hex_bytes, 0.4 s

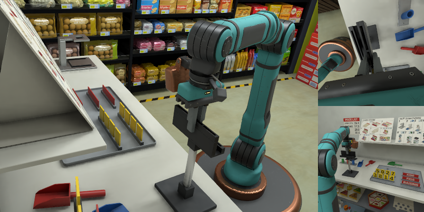R 135 418 678, 1 100 0, -85 0 -53, 12. Camera 678, 5 48 88, 100 -10 0

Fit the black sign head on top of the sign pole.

7FE80580D800800800C4A
